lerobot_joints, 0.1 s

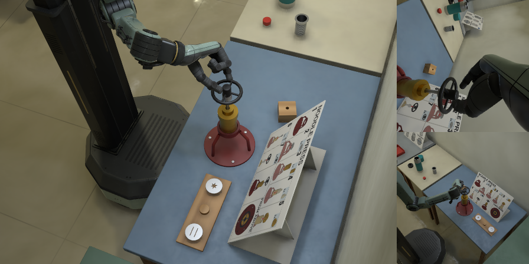R joints 41 4 115 54 -97 -117, 536 -158 336, 68 -13 -72, 19 98 1, 19, tips 20 29 149, 22 80 150, 8 53 78, -14 51 69. Torso joints 827. Base. Camera 903 -930 1388, -29 47 -84, 91 41 -8
{"j1.pos": 41.2, "j2.pos": 4.2, "j3.pos": 115.3, "j4.pos": 54.1, "j5.pos": -97.3, "j6.pos": -116.6, "grip.pos": 16, "thumb_x.pos": 20.5, "thumb_y.pos": 29.2, "thumb_z.pos": 148.5, "index_x.pos": 21.9, "index_y.pos": 80.2, "index_z.pos": 150.3, "middle_x.pos": 8.3, "middle_y.pos": 53.5, "middle_z.pos": 78.4, "ring_x.pos": -13.6, "ring_y.pos": 50.7, "ring_z.pos": 69.5, "t1.pos": 827.4, "forward.pos": 0.0, "left.pos": 0.0, "turn_left.pos": 0.0}

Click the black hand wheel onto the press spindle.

{"j1.pos": 43.8, "j2.pos": 1.7, "j3.pos": 122.2, "j4.pos": 57.5, "j5.pos": -98.4, "j6.pos": -116.7, "grip.pos": 28, "thumb_x.pos": 19.5, "thumb_y.pos": 19.6, "thumb_z.pos": 148.5, "index_x.pos": 19.4, "index_y.pos": 91.7, "index_z.pos": 150.2, "middle_x.pos": 8.3, "middle_y.pos": 53.6, "middle_z.pos": 85.4, "ring_x.pos": -13.6, "ring_y.pos": 48.7, "ring_z.pos": 77.2, "t1.pos": 827.3, "forward.pos": 0.2, "left.pos": 0.0, "turn_left.pos": 0.0}
